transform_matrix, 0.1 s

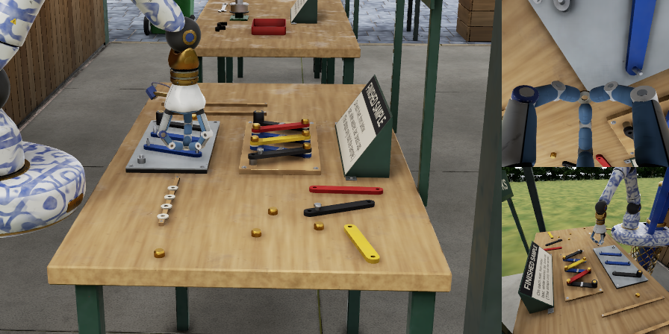R 370 279 916, 0 0 -100, 69 73 0, 16, tips 0 -16 132, 13 7 132, -14 8 132. Base. Camera 1043 -1329 1491, -29 90 -34, 95 31 0
matrix: -0.728 0.686 0.001 0.370 0.686 0.728 -0.003 0.279 -0.003 -0.002 -1.000 0.916; gripper: 0.016; thumb: 0.000 -0.016 0.132; index: 0.013 0.007 0.132; middle: -0.014 0.008 0.132
base: 0.000 0.000 0.000

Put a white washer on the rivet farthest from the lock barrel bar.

matrix: -0.728 0.685 0.001 0.367 0.685 0.728 0.001 0.319 0.000 0.001 -1.000 0.918; gripper: 0.000; thumb: 0.000 -0.014 0.131; index: 0.009 0.005 0.130; middle: -0.010 0.006 0.130
